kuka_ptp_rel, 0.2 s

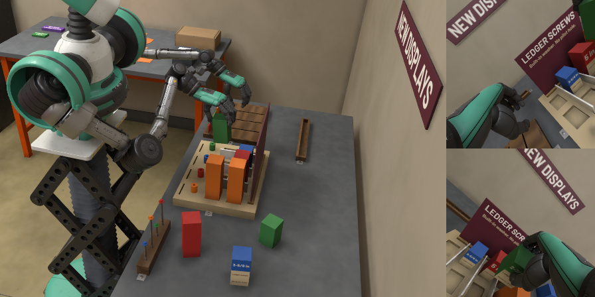R joints 48 -11 -76 98 -13 -108 68, 390 174 1049, 32 -9 -94, 95 3 32, 46, tips 15 16 124, 21 77 125, 4 77 125, -12 77 121, -27 85 109. L joints -36 49 36 116 72 -46 -18, 398 438 981, 24 -5 -97, -95 20 -24, 28, tips 15 -25 124, 21 -68 125, 4 -68 125, -12 -69 122, -28 -71 110. Torso joints 360. Base. Camera 635 -1084 1804, -15 82 -56, 97 22 5

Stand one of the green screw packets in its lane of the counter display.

R: PTP_REL {A1 0.12, A2 -0.85, A3 -0.17, A4 -1.19, A5 -0.08, A6 0.15, A7 0.04}
R: GRIP(32.0)
L: PTP_REL {A1 0.13, A2 0.02, A3 0.02, A4 -0.94, A5 1.08, A6 0.14, A7 -1.16}
L: GRIP(28.1)
SET_base({forward 0.0, left 9.5, turn_left 0.00})
